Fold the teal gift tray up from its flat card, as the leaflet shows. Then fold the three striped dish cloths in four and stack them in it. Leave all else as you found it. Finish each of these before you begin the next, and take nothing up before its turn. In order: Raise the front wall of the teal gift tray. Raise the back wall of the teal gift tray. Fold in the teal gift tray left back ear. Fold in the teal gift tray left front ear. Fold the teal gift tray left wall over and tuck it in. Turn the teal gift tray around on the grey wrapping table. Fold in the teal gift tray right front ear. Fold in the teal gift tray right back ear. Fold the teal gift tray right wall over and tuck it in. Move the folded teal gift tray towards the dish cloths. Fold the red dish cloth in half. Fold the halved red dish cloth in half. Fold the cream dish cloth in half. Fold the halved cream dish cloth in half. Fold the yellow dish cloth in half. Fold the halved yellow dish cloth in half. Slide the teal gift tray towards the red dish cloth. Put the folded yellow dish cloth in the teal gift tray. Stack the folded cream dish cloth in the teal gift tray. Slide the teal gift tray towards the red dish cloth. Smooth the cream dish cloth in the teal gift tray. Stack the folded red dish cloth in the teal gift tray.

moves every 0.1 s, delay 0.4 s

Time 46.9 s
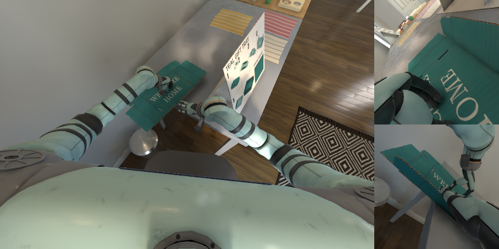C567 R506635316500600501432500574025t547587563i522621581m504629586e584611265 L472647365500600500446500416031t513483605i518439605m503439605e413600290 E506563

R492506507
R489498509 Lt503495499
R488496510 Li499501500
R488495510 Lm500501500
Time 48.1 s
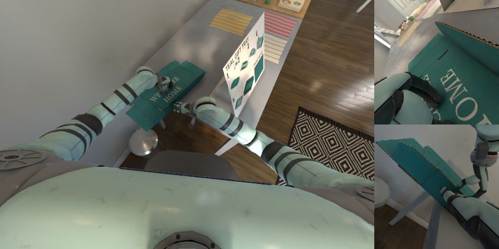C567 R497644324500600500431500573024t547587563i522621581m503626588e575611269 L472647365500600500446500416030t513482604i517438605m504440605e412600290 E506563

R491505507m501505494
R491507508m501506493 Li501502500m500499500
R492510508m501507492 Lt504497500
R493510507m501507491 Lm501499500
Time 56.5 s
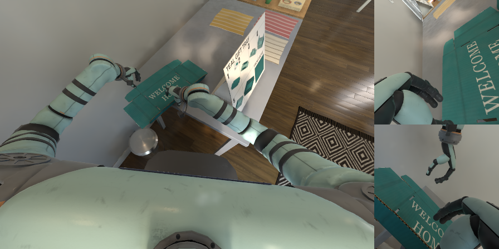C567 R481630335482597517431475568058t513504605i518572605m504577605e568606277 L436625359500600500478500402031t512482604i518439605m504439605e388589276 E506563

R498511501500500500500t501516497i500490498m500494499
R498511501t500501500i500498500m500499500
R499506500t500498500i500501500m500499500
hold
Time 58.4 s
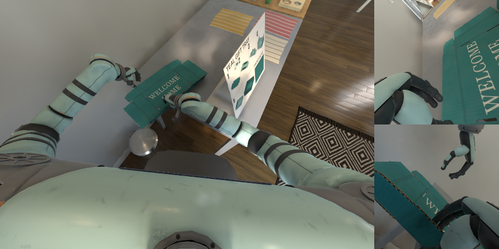C567 R477640335483597517430476568035t513515604i518563605m504563605e565608276 L436625359500600500478500402031t512482604i518439605m504439605e388589276 E506563

Rt500504500i500495500m500495500
Rt500504500i500495500
Rt500504500i500495500m500495500
Rt500504500i500495500m500495500
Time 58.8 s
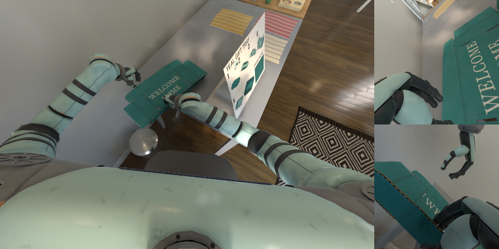C567 R477640335483597517430476568025t513520604i518557605m504557605e565608276 L436625359500600500478500402031t512482604i518439605m504439605e388589276 E506563

Rt500505500i500495500m500495500
Rt500505500i500495500m500495500
Rt500505500i500495500m500495500
Rt500505500i500494500m500495500
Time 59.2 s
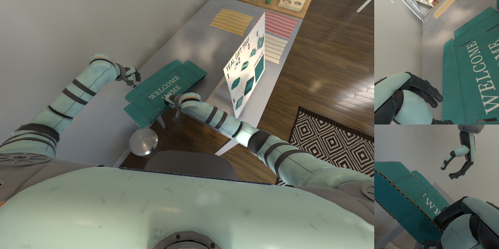C567 R477640335483597517430476568015t513525605i518551605m504552605e565608276 L436625359500600500478500402031t512482604i518439605m504439605e388589276 E506563

Rt500505500m500495500
Rt500504498i500496498m500499499
Rt501515494i499491495m500496497
Rt503524488i498485492m500494495
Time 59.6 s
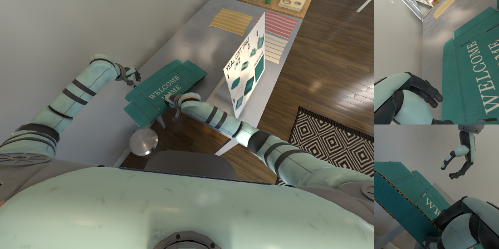C567 R477640335483597517430476568002t513531605i518545606m504546605e565608276 L436625359500600500478500402031t512482604i518439605m504439605e388589276 E506563

Rt503526487i498484492m500492496
hold
hold
hold
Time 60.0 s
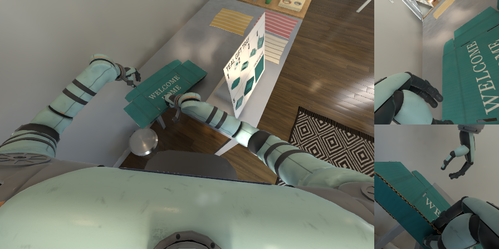C567 R477640335483597517430476568000t513532605i518543605m504544605e565608276 L436625359500600500478500402031t512482604i518439605m504439605e388589276 E506563

R506498498500497500500
R511498497500494500500
R513499496500492500500
R513499496500492500500
R512498497500492500500
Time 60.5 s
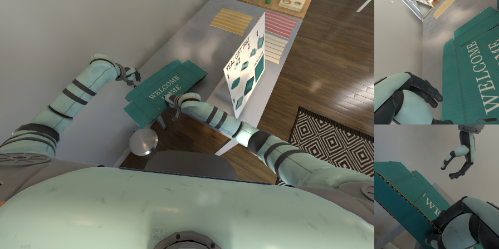C567 R478640335482597516429476566000t513533604i518543605m502543605e566607276 L436625359500600500478500402031t512482604i518439605m504439605e388589276 E506563

R512498497500492500500
R512499497500493500500
R513499496500493500500
R513499496499492500500i498483491
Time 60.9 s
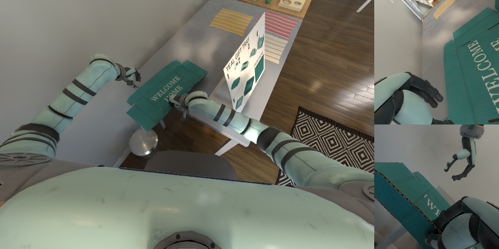C567 R483640334481597515422476557000t513533604i518543605m502543605e574604279 L436625359500600500478500402031t512482604i518439605m504439605e388589276 E506563

R511498497499493500500
R507498498500496500500
hold
hold
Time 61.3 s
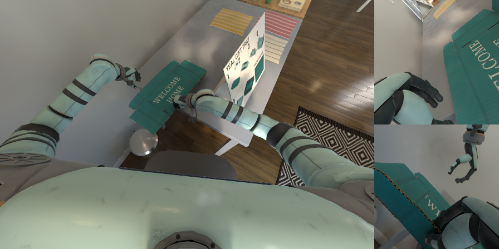C567 R488640333479597512416476548000t513533604i518543605m502543604e581600281 L436625359500600500478500402031t512482604i518439605m504439605e388589276 E506563

Rt502519492i500487494m501495497
Rt500507498i500496498m501498499
Rt500499500i501500500m500501500
Rt501499500i501501500m500501500
Rt501499500i500502500m499502500
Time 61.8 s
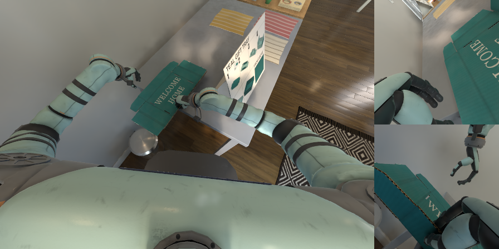C567 R490640332479597511414476545000t513533604i517543605m502543604e583598282 L436625359500600500478500402031t512482604i518439605m504439605e388589276 E506563

Rt500498500i500502500m500503500
Rt500495500i500507500m500507500
Rt500489500i501512500m500512500
Rt500485500i501516500m500516500
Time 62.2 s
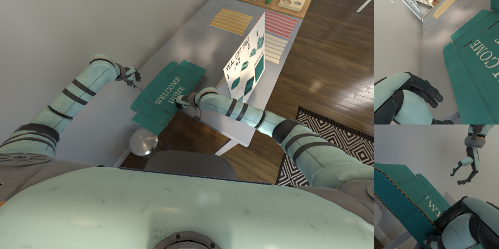C567 R490640332479597511414476545001t513531604i516545605m502544605e583598282 L436625359500600500478500402031t512482604i518439605m504439605e388589276 E506563

Ri501513500m501513501
Rt500493500
hold
hold
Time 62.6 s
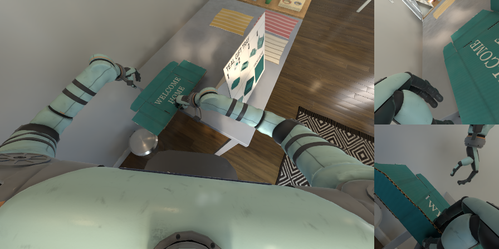C567 R490640332479597511414476545012t513526605i516551605m502551605e583598282 L436625359500600500478500402031t512482604i518439605m504439605e388589276 E506563

Rm500501500
R501497498
R502488496499505498500
R502478495498510497500
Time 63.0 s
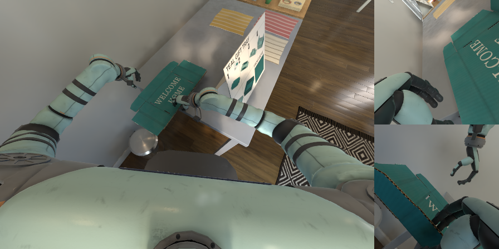C567 R490640332479597511414476545037t513514605i517564605m503564606e583598282 L436625359500600500478500402031t512482604i518439605m504439605e388589276 E506563

R502473495497512496500
R501474497497512496500
R493483508497513497500
R486494520497515496500
R482499526496515496500
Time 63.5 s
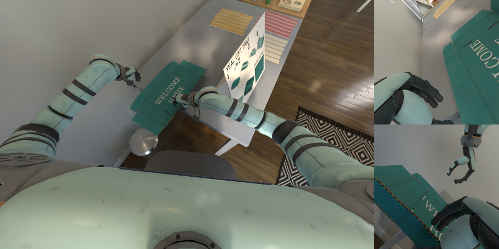C567 R490635331482598511417479552037t513514605i517564605m503564606e583599281 L436625359500600500478500402031t512482604i518439605m504439605e388589275 E506563

R481499526496515496500
R482499526497515496500
R484499524497514497500
R490499513499509498500
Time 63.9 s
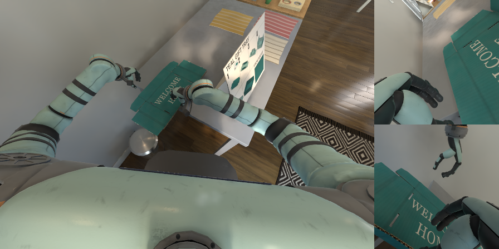C567 R486629337491599508431488571037t513514605i517564605m503564606e571598286 L436625359500600500478500402031t512482604i518439605m504439605e388589276 E506563

R497498503
hold
hold
R501507507499502500500
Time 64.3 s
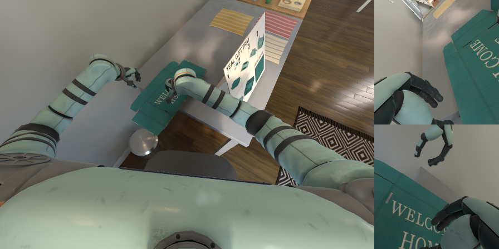C567 R480629347497600504445495584037t513514605i517564605m503564606e559595290 L436625359500600500478500402031t512482604i518439605m504439605e388589276 E506563

R499516514499504499500
R498519516499505499500
R499518516499505500500
R499518516499505500500
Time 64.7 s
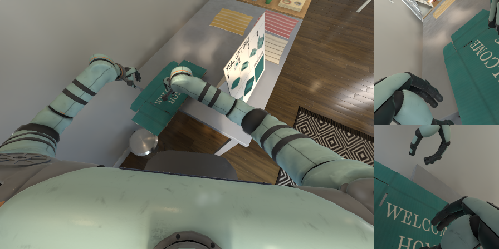C567 R479629348498600504448495585037t513514605i517564605m503564606e556594290 L436625359500600500478500402031t512482604i518439605m504439605e388589276 E506563

R499517515499505499500e482486507
R500513509e488488507
R500508502500501500500e495494504
R501507499e498497503
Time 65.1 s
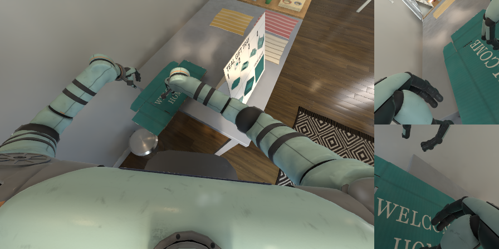C567 R478637355499600502454498589037t513514605i517564605m503564606e551593291 L436625359500600500478500402031t512482604i518439605m504439605e388589275 E506563

R501506499e498497502
R501502499e498497501
hold
hold
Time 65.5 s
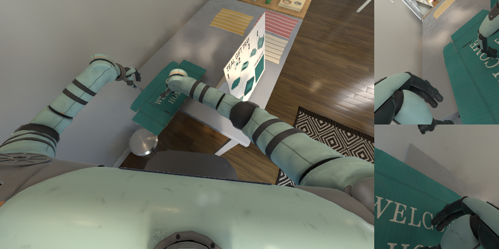C567 R478644359500600500458500591037t513514605i517564605m503564606e546588293 L436625358500600500478500402031t512482604i518439605m504439605e388589275 E506563

hold
R501500499
R501503499
R501503498
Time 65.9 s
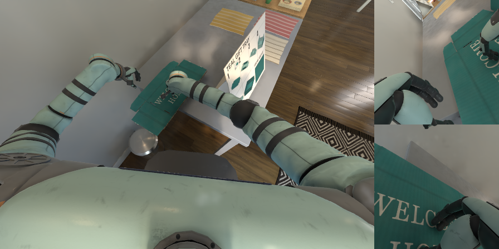C567 R478646359500600500458500591037t513514605i517564605m503564606e546588294 L436625358500600500478500402031t512482604i518439605m504439605e388589275 E506563

R501503498
R501504499
R501506499
Rm501500500
hold
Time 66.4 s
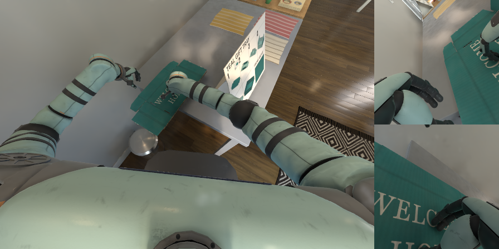C567 R477647360500600500458500591037t513514605i517564605m503565605e545588294 L436625359500600500478500402031t512482604i518439605m504439605e388589276 E506563

R502507499i501501500
hold
hold
hold
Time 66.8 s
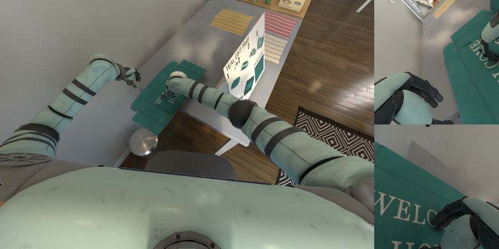C567 R477647360500600500458500591037t512514604i517564605m503564605e544587294 L436625359500600500478500402031t512482604i518439605m504439605e388589276 E506563

Ri500501501 Lt504499500i500497500
Lt525487498i501481499m500490502
Lt541469488i503462492m500473502
Lt540453474i504454484m500446490
Rt501501501 Lt518446463i503464481m500445480
Ri501502500 Lt494455467i502480486m500464482
Lt489475482i501491492
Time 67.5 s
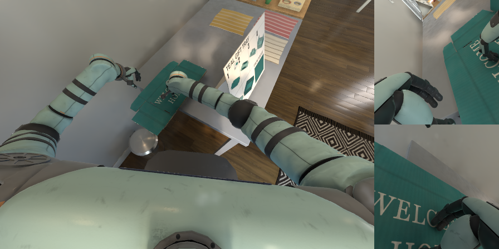C567 R477647360500600500458500591038t512514604i518564605m504564605e544587294 L436625359500600500478500402032t519480605i518434606m504437606e388589277 E506563

Rt502501500i501502500 Lt492492495i500499499m500498498
Ri500502500 Li499513508m500506504
Rm499500500 Lt502502502i498532509m500527511
Lt503504503i498540503m500543506
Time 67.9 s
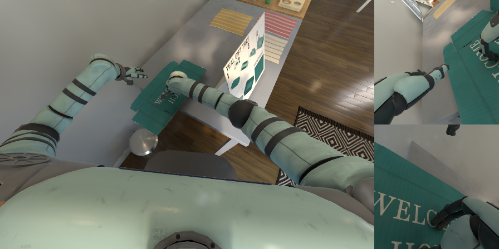C567 R477647360500600500458500591037t512514605i518564606m504564605e544587294 L436625359500600500478500402029t559424569i522387588m504378592e388589277 E506563

Li498533495m500540499
Li499517494m500526495
hold
Ri500502501m500500501 Li500503498m500506498
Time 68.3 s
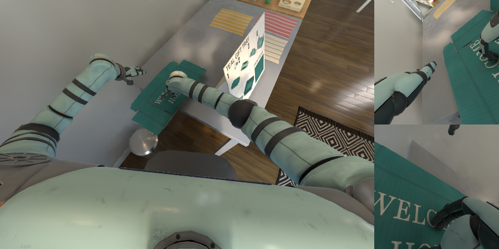C567 R477647360500600500458500591038t512514604i518564605m504564605e544587294 L436625359500600500478500402012t551416564i521398594m504384596e388589277 E506563

Lm500504498
L500501500500497499500
L498506500501491496500
L498509501501487495500
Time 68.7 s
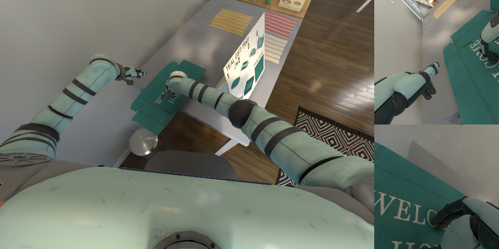C567 R477647360500600500458500591038t512514604i518564605m503564605e544587294 L436625359500600500478500402000t553419567i519431589m504426596e388589277 E506563

Rt503502500 L498509501501486495500
Rm500501500 L498509501501486495500
L497509500502486495500
Ri499503500 L497510500502486494500
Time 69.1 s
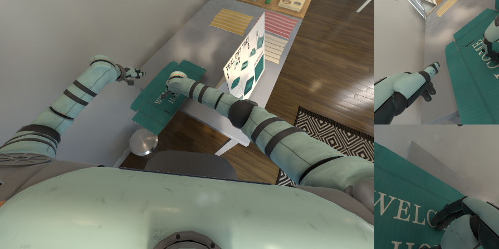C567 R477647360499600501458499591037t512514604i518564606m503564605e544587294 L435627359504600501487501401000t554419567i519432588m504430594e389592275 E506563

L498510501501486494500
L498510501501486495500
L498509500502486495500
L498509500502486495500
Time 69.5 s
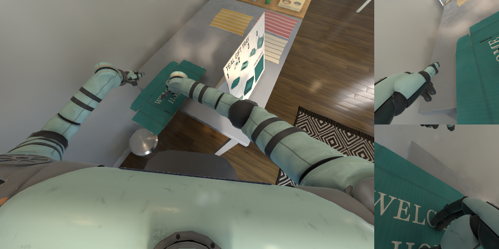C567 R477647360499600501458499591037t512514604i518564606m503564605e544587294 L434631360512599505509503400000t554419567i519432588m504430594e392597271 E506563

Rm501501501 L498509500501486495500
Rt504502501 L498510500501486495500
L499510500501486495500
L499509501502487495500
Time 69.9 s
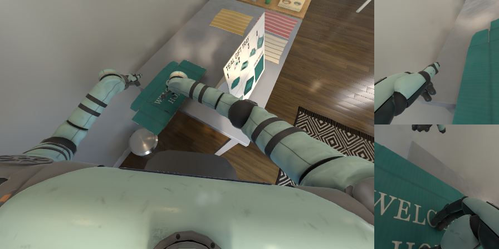C567 R477647360499600500458499591038t512514604i518564605m503564605e544587295 L433635360519598509528503404000t554419567i519432588m504430594e396601269 E506563

L498509501502487495500
Ri500501500 L498512500501489496500
Rt503501500 L500517499
L501519499
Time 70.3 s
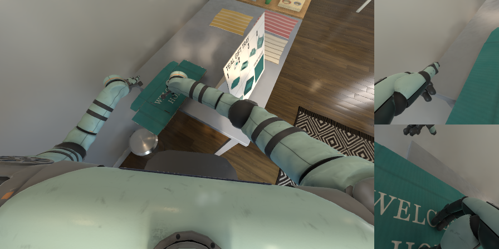C567 R477647360500600500458500591038t513514605i517565606m504564605e544587295 L432641360525596516551501414000t554419567i519432588m504430594e402608265 E506563

Ri501501500 L501519500500500500500
L501520500
Ri501500500m499501501 L501520499
L504515497
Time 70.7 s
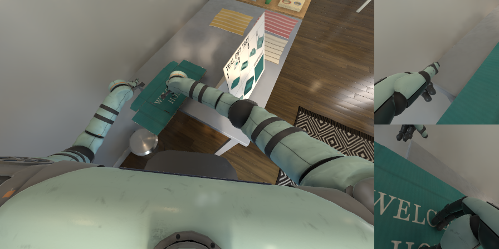C567 R477647360500600500458500591038t513515605i517565605m504564605e544587295 L432646360527594521561500421000t554419567i519432588m504430594e406610264 E506563

Rm499501501 L510506494
Rt503502500m499502501 L514500491
Rm499502501 L515499490
Rm499502500 L511499493
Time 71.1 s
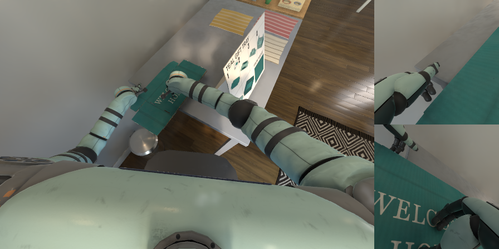C567 R477647360500600500458500591038t513514605i518565605m504564605e544587295 L432656360527594521561500421000t554419567i519432588m504430594e407612263 E506563

Ri500499499 L506499497
Ri500499500
Ri499498500
Rm500501501
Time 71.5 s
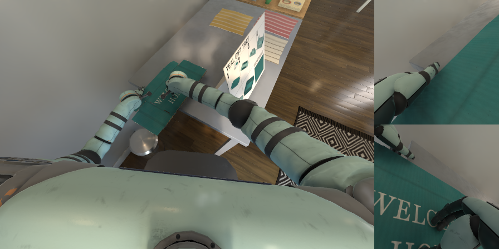C567 R477647360500600500458500591038t512514605i518565605m503564605e544587295 L438657357527594521561500421000t554419567i519432588m504430594e411614260 E506563

hold
hold
Rm501501501
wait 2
L502495500i500501501e497498502
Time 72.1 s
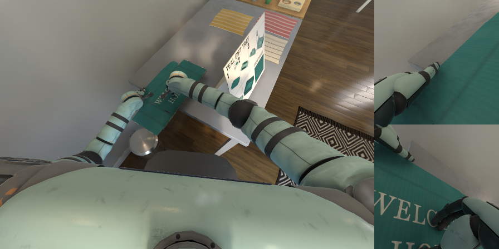C567 R477647360500600500458500591038t512514604i518564605m503564605e544587295 L439657356527594521561500421000t554419567i519432588m504430594e411614260 E506563

Rt503502500 L502490500
L502488500
L501486500501501500500i501501500
Rm500502501 L502485499502504498500
Rt503503500i500501501 L502485497503508496500
L502485496504510496500i501502499
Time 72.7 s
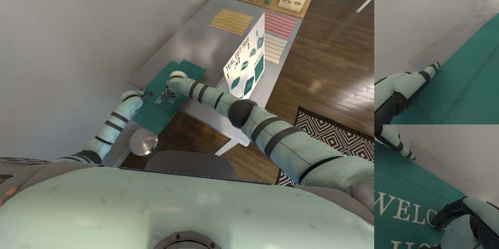C567 R477647360500600500458500591038t513514604i518564605m503564605e544587294 L439655356527594520561500421000t554419567i519432589m504430594e411614260 E506563

L503485495504511496500
L505487494503511496500i501503498
Rt503504500 L506488494503510495500
Ri501502500m500503501 L507489494503510495500i501504498
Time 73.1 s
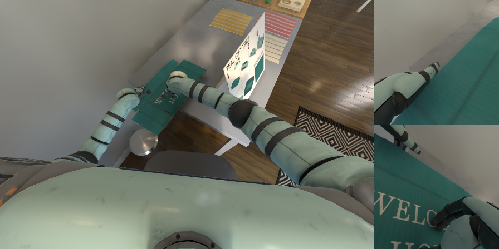C567 R477647360500600500458500591038t513513604i517563605m503564605e544587294 L439650356531593521556499417000t554419567i519431589m504430594e407613259 E506563

L508490493503510495500i501505498
L508492492502510495500
L509494492502510495500i501505498
Ri500502500m500503501 L511496492i501506498
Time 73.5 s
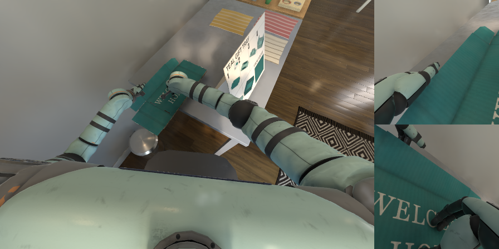C567 R477647360499600501458499591038t513513604i517563606m503564605e545587294 L441646353541589519543500410000t554419567i519430589m504430594e400609257 E506563

Rt503505500i500503500 L512498492
L512500492500501500500i500507498
L511501492
L509502494
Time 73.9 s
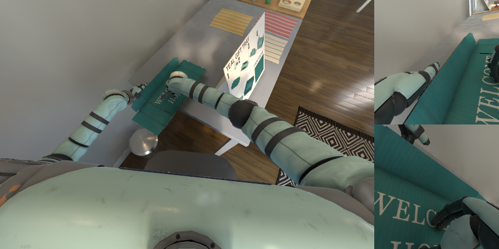C567 R477647360500600500458499591038t513514604i518563605m504564605e545587294 L444643350550585515529500404000t554419567i520430588m504430594e394605256 E506563

L507502495i500506499
Li500506499
hold
hold
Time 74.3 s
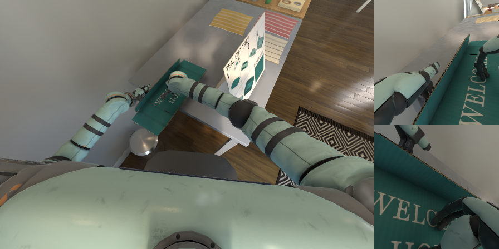C567 R477647360500600500458500591038t513514604i518565605m504565605e544587294 L449642348551585514527500404000t554419567i520432587m504430594e396606254 E506563

L501501499i499504500
hold
hold
Rt502505500i500501500 L502502498i500503500
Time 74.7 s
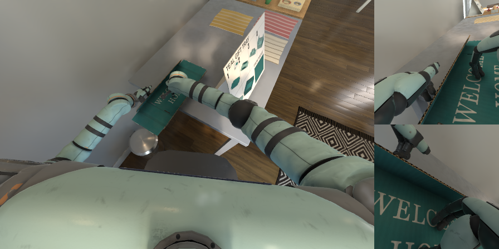C567 R477647360500600500458500591038t513514604i518565605m504565605e544587295 L450643347551585514527500404000t554419567i520434587m504430594e396607254 E506563

L503504497i500503501
L504504497i500502501
Ri500500501 L504504497
Rm499501501
Li500501501
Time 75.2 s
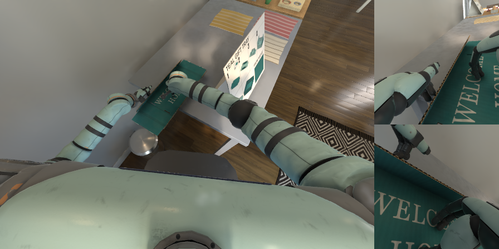C567 R477647360500600500458500591038t513514604i518565605m504565605e544587295 L450643347551585514527500404000t554419567i519434587m504430594e397607254 E506563

hold
hold
Ri501500500m500501501 Li500500501
hold
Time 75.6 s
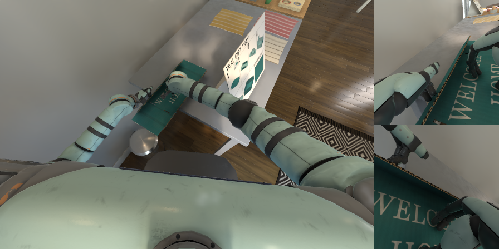C567 R477647361500600500458500591038t513514605i518565606m503565605e544587295 L451644346551585515527501404000t554419567i519434588m504430594e397608253 E506563

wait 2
Li500499500
Ri500500499m500501500
Ri500499499
L501502500
Li499499501m501500500
Rt503504500
Rm500500501
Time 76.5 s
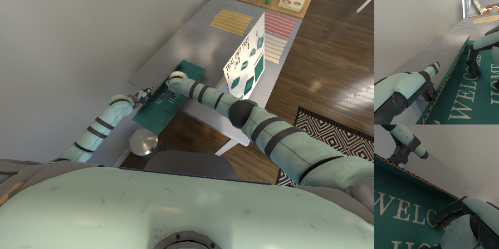C567 R477647361500600501458499591038t513514605i518565606m503565605e544587295 L451644346551585515527501404000t554419567i520433588m504429593e397608253 E506563

Li500500501
hold
hold
Li501501501
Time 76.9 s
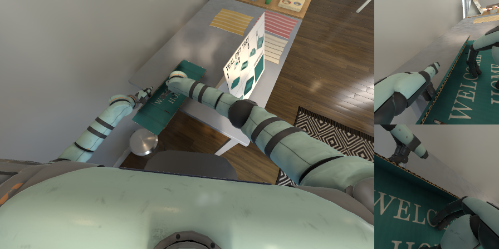C567 R477647361500600500458500591037t513515604i518564605m503565605e544587295 L451644346551585515527501404000t554419567i519432588m504429593e398608253 E506563

Rm500500501
hold
Lm499501500
Rt503504500
hold
Rm501500501
Li500501500
hold
hold
Rt502504500
hold
Rm500499501
Li501501500m501500501
hold
Rm500500501
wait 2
Li500502500
hold
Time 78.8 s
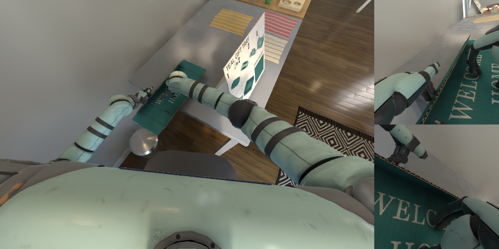C567 R477647361500600501458499591038t513514604i518564605m504564605e544587295 L451644346551585515527500404000t554419567i519432588m504429593e398608253 E506563

hold
Rt502505499
Li499501500
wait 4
Rt502506500
Lm499500500
hold
hold
Li501502501m500501500
hold
Rt502506500
hold
Rm500501501
Li500501500
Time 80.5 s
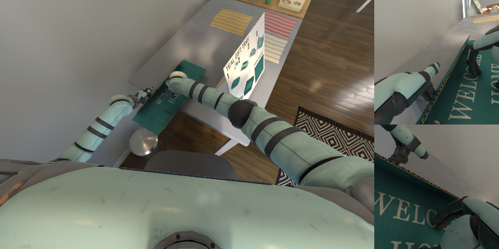C567 R477647361500600501458499591038t513514604i518564605m504564605e544587295 L451644346551585515527500404000t554419567i519432588m503429593e398608253 E506563

Rt502506500
hold
hold
Rt502506500 Lm501500500
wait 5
Rt502506499
Li500501500
hold
hold
Rm500500501 Lm499500500
hold
hold
hold
